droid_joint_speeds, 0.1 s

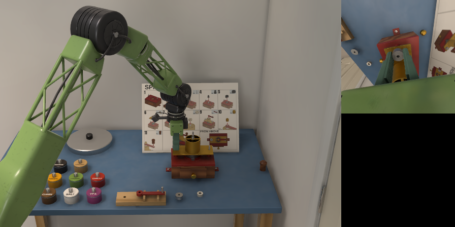R joints 2 38 100 0 41 47, 861 -26 106, 0 0 -100, 75 66 0, 24. Torso joints 565. Base. Camera -285 -900 1002, 70 55 -46, 61 -79 -1

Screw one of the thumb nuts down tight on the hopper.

[0.00, 0.00, 0.00, -0.01, 0.00, 1.58, 1.00, 0.000, 0.000, 0.000, 0.00]
